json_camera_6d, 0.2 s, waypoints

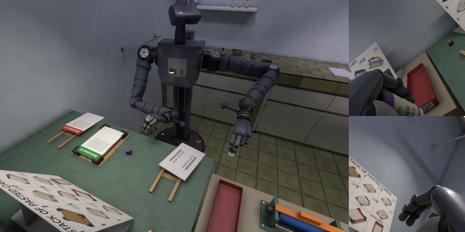R -144 83 870, -63 71 -31, -25 -56 -79, 22, tips 15 28 124, 23 65 126, 7 65 126, -10 40 66, -21 39 59. L 261 145 738, -17 96 23, 34 -16 93, 23, tips 15 -28 124, 24 -66 125, 6 -67 125, -10 -43 56, -22 -42 51. Base. Camera 1506, 1 -79 -61
{"right": {"position": [-0.144, 0.083, 0.870], "rotation": [0.735, 0.423, -0.531, -0.245, -0.564, -0.789], "gripper": 0.022, "thumb": [0.015, 0.028, 0.124], "index": [0.023, 0.065, 0.126], "middle": [0.007, 0.065, 0.126], "ring": [-0.010, 0.040, 0.066], "little": [-0.021, 0.039, 0.059]}, "left": {"position": [0.261, 0.145, 0.738], "rotation": [-0.925, -0.238, 0.298, 0.340, -0.162, 0.926], "gripper": 0.023, "thumb": [0.015, -0.028, 0.124], "index": [0.024, -0.066, 0.125], "middle": [0.006, -0.067, 0.125], "ring": [-0.010, -0.043, 0.056], "little": [-0.022, -0.042, 0.051]}, "base": [0.000, 0.000, 0.000]}

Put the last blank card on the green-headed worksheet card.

{"right": {"position": [-0.144, 0.083, 0.870], "rotation": [0.735, 0.422, -0.531, -0.246, -0.564, -0.788], "gripper": 0.023, "thumb": [0.015, 0.028, 0.125], "index": [0.023, 0.065, 0.126], "middle": [0.007, 0.065, 0.126], "ring": [-0.010, 0.040, 0.066], "little": [-0.021, 0.039, 0.059]}, "left": {"position": [0.261, 0.143, 0.738], "rotation": [-0.925, -0.237, 0.298, 0.340, -0.162, 0.926], "gripper": 0.008, "thumb": [0.016, -0.039, 0.121], "index": [0.023, -0.061, 0.124], "middle": [0.006, -0.061, 0.124], "ring": [-0.010, -0.043, 0.056], "little": [-0.021, -0.041, 0.051]}, "base": [-0.010, -0.001, 0.122]}
